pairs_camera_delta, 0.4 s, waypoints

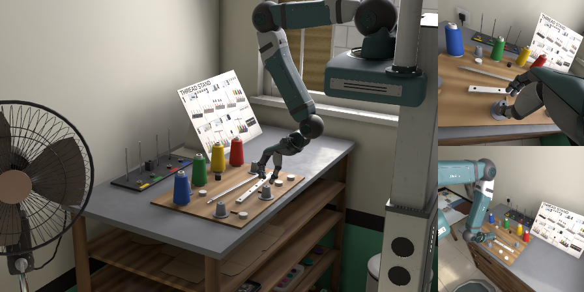R 157 103 1974, -26 95 17, -53 -29 79, 33, tips 15 23 124, 23 70 125, 6 71 125. Base. Camera 846, 0 -94 -34

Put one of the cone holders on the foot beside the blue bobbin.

position x=+1 y=+32 z=+12 rotation rx=+0.0 ry=+0.0 rz=+0.1 grip=-1 thumb thumb_x=+0 thumb_y=+0 thumb_z=+0 index index_x=+0 index_y=+0 index_z=+0 middle middle_x=+0 middle_y=+0 middle_z=+0 | base forward=+0 left=+0 turn_left=+0.0
